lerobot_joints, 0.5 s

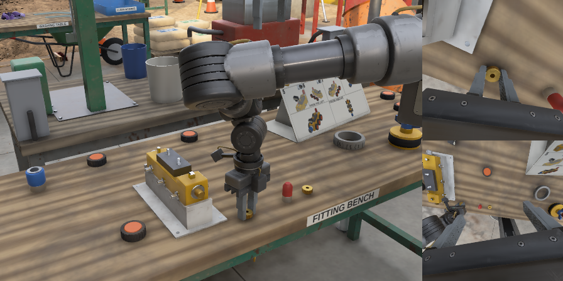R joints 144 -15 -135 79 -33 61 -165, 508 51 1248, 0 0 -100, 0 -100 0, 110. L joints 84 43 -119 116 -62 -18 -30, 407 301 838, 0 1 -100, -16 -99 -1, 25. Torso joints 794. Base. Camera -65 1060 1448, 55 -72 -42, -80 -60 -1
{"right_j1.pos": 144.5, "right_j2.pos": -15.3, "right_j3.pos": -134.7, "right_j4.pos": 78.8, "right_j5.pos": -33.3, "right_j6.pos": 61.5, "right_j7.pos": -164.7, "right_grip.pos": 100, "left_j1.pos": 84.3, "left_j2.pos": 43.3, "left_j3.pos": -119.1, "left_j4.pos": 116.2, "left_j5.pos": -61.8, "left_j6.pos": -17.9, "left_j7.pos": -29.5, "left_grip.pos": 23, "t1.pos": 794.1, "forward.pos": 0.0, "left.pos": 0.0, "turn_left.pos": 0.0}

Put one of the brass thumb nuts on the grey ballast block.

{"right_j1.pos": 144.5, "right_j2.pos": -15.3, "right_j3.pos": -134.7, "right_j4.pos": 78.8, "right_j5.pos": -33.3, "right_j6.pos": 61.5, "right_j7.pos": -164.7, "right_grip.pos": 100, "left_j1.pos": 90.1, "left_j2.pos": 45.5, "left_j3.pos": -116.0, "left_j4.pos": 121.5, "left_j5.pos": -67.1, "left_j6.pos": -13.3, "left_j7.pos": -12.0, "left_grip.pos": 0, "t1.pos": 794.1, "forward.pos": 0.0, "left.pos": 0.0, "turn_left.pos": 0.0}
